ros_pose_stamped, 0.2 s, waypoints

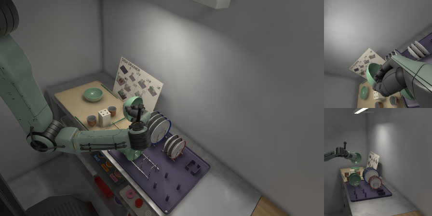R 472 -69 1141, -3 98 -19, 90 -5 -43, 0, tips 21 47 148, 30 66 150, 9 63 149, -14 52 68. Base. Camera 60 -622 1729, 59 51 -63, 74 -65 16
pose: {position: {x: 0.4718, y: -0.0690, z: 1.1413}, orientation: {x: -0.647, y: -0.421, z: -0.328, w: 0.545}}
gripper: {position: 0.0000}
thumb: {thumb_x: 0.0206, thumb_y: 0.0472, thumb_z: 0.1482}
index: {index_x: 0.0299, index_y: 0.0663, index_z: 0.1504}
middle: {middle_x: 0.0086, middle_y: 0.0634, middle_z: 0.1489}
ring: {ring_x: -0.0141, ring_y: 0.0518, ring_z: 0.0678}
base: {forward: 0.0000, left: 0.0000, turn_left: 0.000}

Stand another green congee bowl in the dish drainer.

pose: {position: {x: 0.4665, y: -0.1134, z: 1.1162}, orientation: {x: -0.642, y: -0.397, z: -0.352, w: 0.553}}
gripper: {position: 0.0004}
thumb: {thumb_x: 0.0216, thumb_y: 0.0622, thumb_z: 0.1430}
index: {index_x: 0.0284, index_y: 0.0569, index_z: 0.1470}
middle: {middle_x: 0.0076, middle_y: 0.0569, middle_z: 0.1459}
ring: {ring_x: -0.0142, ring_y: 0.0518, ring_z: 0.0678}
base: {forward: 0.0000, left: 0.0000, turn_left: 0.001}
